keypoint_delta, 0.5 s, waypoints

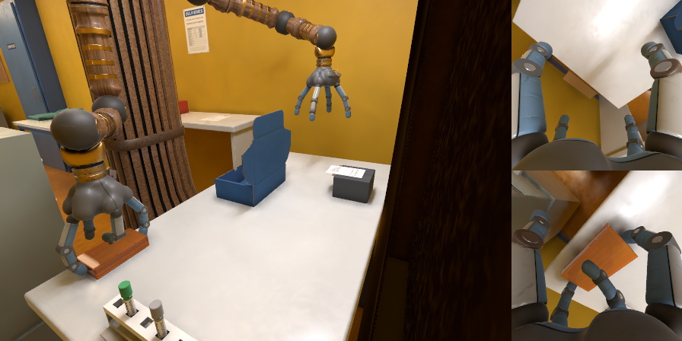R -351 376 497, 2 100 -1, 85 -2 -53, 76, tips 0 -115 178, 73 0 180, 0 -20 147, -74 1 180. L 270 175 1093, 0 100 0, -52 0 -85, 195, tips 0 110 179, 110 0 179, 0 -110 179, -110 0 179. Base. Camera 401, -1 36 93, 100 4 0

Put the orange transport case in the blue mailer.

R500480500496500503503500498t500500500i484500499m500500500r517499499 L500500500500501500500500500 B500500500
